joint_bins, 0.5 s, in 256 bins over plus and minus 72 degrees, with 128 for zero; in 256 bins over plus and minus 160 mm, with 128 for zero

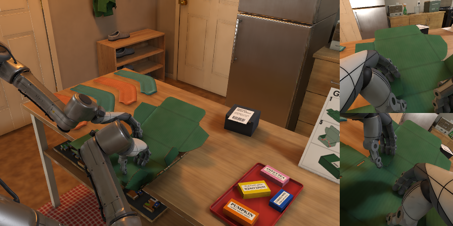R joints 34 23 -50 112 13 -85 63, 603 -27 20, 0 15 -99, 100 8 1, 51, tips 13 17 134, 25 84 135, 6 84 135, -11 85 131. L joints 72 49 -103 102 4 -38 139, 688 56 46, 14 -49 -86, -99 -8 -11, 51, tips 13 -17 134, 25 -84 136, 6 -84 135, -11 -85 131. Torso joints 735. Base. Camera 65 -634 700, 67 55 -50, 65 -76 3

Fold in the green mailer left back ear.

128 128 128 128 128 128 128 141 128 128 128 128 128 128 128 129 128 128 128 128 132 146 126 137 137 150 123 126 128 128 128 128 128 128 128 128 128 128 128 128 129 128 128 128
